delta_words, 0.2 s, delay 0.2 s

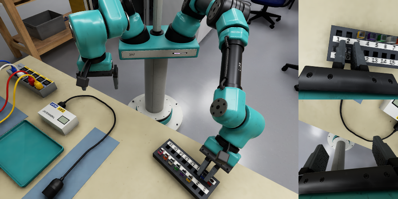R -159 419 466, 0 100 0, -100 0 -7, 94. L 170 552 222, -49 73 -48, -68 1 73, 15. Camera 1412, 1 73 69, 100 -1 0

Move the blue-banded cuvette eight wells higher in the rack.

L left 16 up 22 near 7 tipaway 2 ccw 1 open 1
